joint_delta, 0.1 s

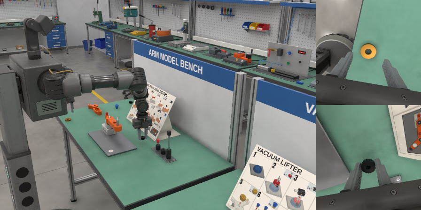R joints 92 17 -128 83 -53 6 -101, 562 -193 46, 0 0 -100, 98 -19 0, 29. L joints 89 71 -123 131 -64 -22 56, 305 414 65, 0 0 -100, 100 0 0, 66. Torso joints 788. Base. Camera -312 -1655 907, 52 77 -36, 83 -56 0

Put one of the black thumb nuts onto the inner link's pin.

R538464511524481522464471
